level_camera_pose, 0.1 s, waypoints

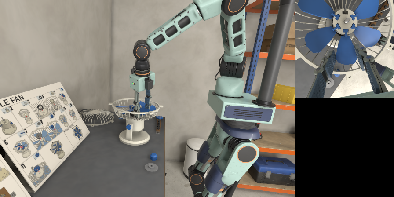R -4 270 793, 7 96 27, 68 -24 69, 50. Base. Camera 449, 2 26 97, 100 -7 0
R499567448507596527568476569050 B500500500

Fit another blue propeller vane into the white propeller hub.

R499567448507596527568476569040
